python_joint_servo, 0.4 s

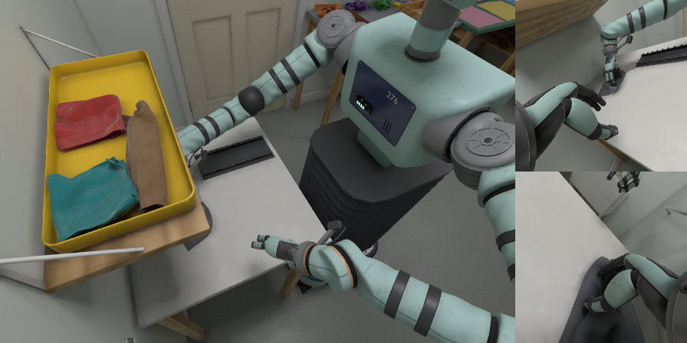R joints 58 17 -24 55 96 -95 -38, 576 -66 13, -2 0 -100, 2 100 0, 45, tips 12 11 104, 17 68 105, 3 69 105. L joints 65 79 -75 124 68 -26 49, 445 153 112, -4 -34 -94, -81 57 -17, 40, tips 13 -13 105, 18 -66 105, 3 -66 106. Torso joints 226. Base. Camera 583 335 709, -26 -53 -80, -91 41 3
right.servo_j([1.008, 0.298, -0.412, 0.952, 1.684, -1.655, -0.655])
right.gripper.move(0.045)
right.move_thumb(0.012, 0.011, 0.104)
right.move_index(0.017, 0.068, 0.105)
right.move_middle(0.003, 0.069, 0.105)
left.servo_j([1.128, 1.387, -1.313, 2.164, 1.188, -0.448, 0.856])
left.gripper.move(0.040)
left.move_thumb(0.013, -0.013, 0.105)
left.move_index(0.018, -0.066, 0.105)
left.move_middle(0.003, -0.066, 0.106)
torso.move(0.226)
base.move(0.000, 0.000, 0.000)

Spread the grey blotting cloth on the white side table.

right.servo_j([0.956, 0.280, -0.456, 1.087, 1.676, -1.677, -0.582])
right.gripper.move(0.046)
right.move_thumb(0.012, 0.011, 0.105)
right.move_index(0.018, 0.068, 0.105)
right.move_middle(0.003, 0.071, 0.106)
left.servo_j([1.129, 1.387, -1.314, 2.163, 1.189, -0.447, 0.855])
left.move_middle(0.003, -0.066, 0.105)
